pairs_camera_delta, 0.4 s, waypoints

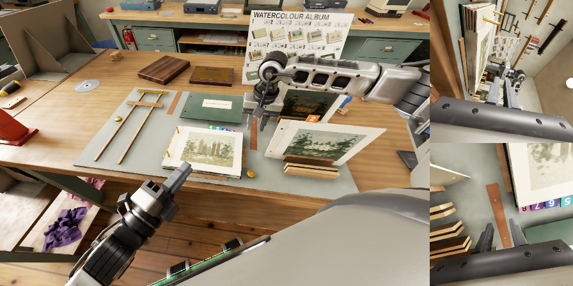R 143 -59 544, 0 61 79, -99 -13 10, 34. L -71 65 379, 55 -68 49, -7 -62 -78, 10. Base. Head -20 52. Camera 434, 0 -62 -79

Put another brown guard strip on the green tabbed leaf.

R: position x=+0 y=+13 z=+16 rotation rx=+0.1 ry=+0.0 rz=+0.0 | L: rotation rx=+0.1 ry=+0.0 rz=+0.0 | base forward=+0 left=+0 turn_left=+0.0
